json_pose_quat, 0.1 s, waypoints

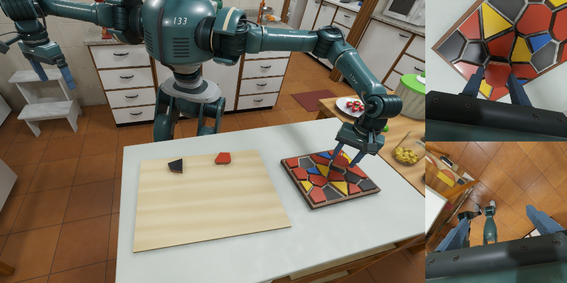R 385 -263 1082, 0 0 -100, 0 -100 0, 110. L 201 682 939, 0 -1 -100, -23 -97 1, 47. Base. Camera 792 432 1441, -68 -24 -69, -37 93 5
{"right": {"position": [0.385, -0.263, 1.082], "rotation": [0.000, 1.000, 0.000, 0.000], "gripper": 0.110}, "left": {"position": [0.201, 0.682, 0.939], "rotation": [0.005, 0.993, -0.114, 0.002], "gripper": 0.047}, "base": [0.000, 0.000, 0.000]}

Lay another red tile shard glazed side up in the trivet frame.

{"left": {"position": [0.201, 0.682, 0.930], "gripper": 0.044}}
